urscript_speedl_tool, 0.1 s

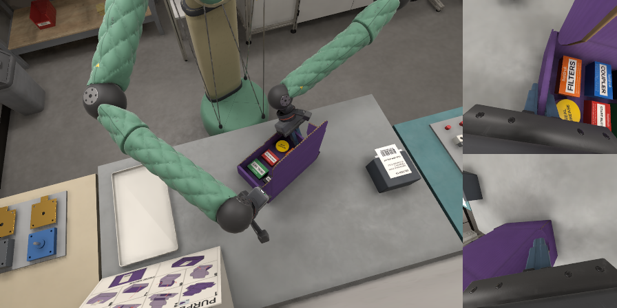R 31 800 196, 35 86 36, -65 50 -57, 0. L 188 923 460, 38 82 -43, -75 0 -66, 9. Base. Camera 1802, -7 91 41, 100 8 0

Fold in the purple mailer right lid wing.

speedl(in_tool([-0.084, -0.016, 0.005, 0.00, 0.64, -0.03]), a=5) # right
rq_move(255) # right
speedl(in_tool([0.000, 0.000, 0.000, 0.00, 0.00, 0.00]), a=5) # left
rq_move(243) # left
set_base([0.000, 0.000, 0.00])
